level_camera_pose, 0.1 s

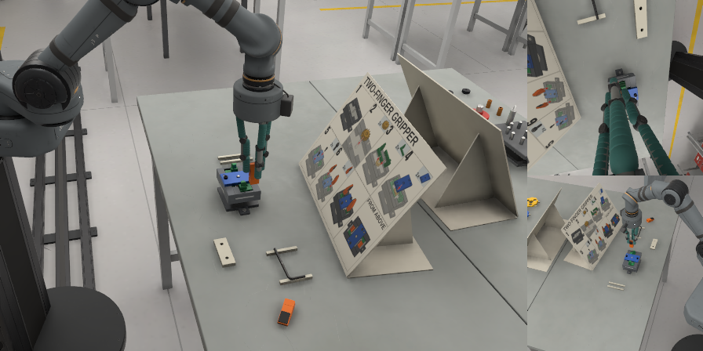R 18 648 958, 2 100 -1, -67 0 -74, 24. Base. Camera 777, 3 57 82, 100 -6 0
R504662489502600499433500426024 B500500500

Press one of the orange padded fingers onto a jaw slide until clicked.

R500662491501600499433500426018
